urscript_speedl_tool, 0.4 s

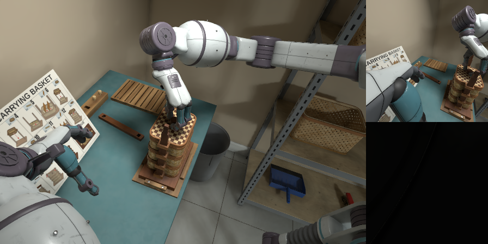R 56 565 591, 0 100 0, 51 0 -86, 25, tips 21 35 153, 33 82 154, 9 78 155. L -153 539 382, 55 81 21, 35 0 -93, 119, tips 21 26 145, 30 -142 146, 5 -143 148. Base. Camera 795, 10 69 71, 99 -15 0

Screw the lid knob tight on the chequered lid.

speedl(in_tool([0.000, 0.000, 0.003, 0.00, 0.00, 0.12]), a=5) # right
rq_move(239) # right
set_thumb([0.002, 0.012, -0.001]) # right
set_index([0.001, -0.004, 0.000]) # right
set_middle([0.000, 0.000, 0.000]) # right
speedl(in_tool([0.000, 0.000, 0.000, 0.00, 0.00, 0.00]), a=5) # left
rq_move(0) # left
set_thumb([0.000, 0.000, 0.000]) # left
set_index([0.000, 0.000, 0.000]) # left
set_middle([0.000, 0.000, 0.000]) # left
set_base([0.000, 0.000, 0.000])
